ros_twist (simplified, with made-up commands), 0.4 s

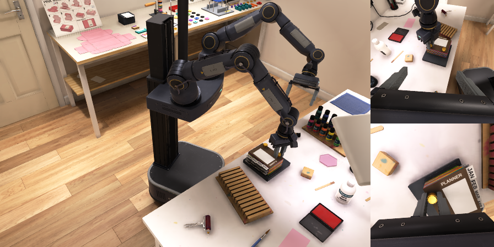R 582 -208 841, 0 0 -100, -76 -65 0, 21. L 590 16 1013, -6 -72 -69, -98 17 -10, 110. Base. Camera 623 -1262 1826, -35 69 -64, 89 45 0

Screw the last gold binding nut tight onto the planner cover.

right_twist: {linear: {x: 0.000, y: 0.001, z: 0.000}, angular: {x: 0.00, y: 0.00, z: -1.35}}
right_gripper: {position: 0.000}
left_twist: {linear: {x: 0.000, y: 0.000, z: 0.000}, angular: {x: 0.00, y: 0.00, z: 0.00}}
left_gripper: {position: 0.110}
cmd_vel: {linear: {x: 0.000, y: 0.000}, angular: {z: 0.000}}
